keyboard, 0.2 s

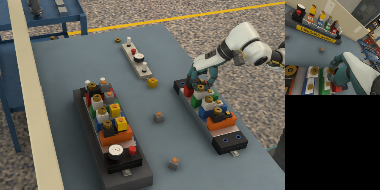R 226 744 951, 0 100 -1, -99 0 13, 17, tips 16 31 124, 24 63 125, 6 64 125, -10 43 56, -22 42 51. Base. Camera 858, 2 64 77, 100 -3 0

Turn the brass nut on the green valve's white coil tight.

> e22 x15
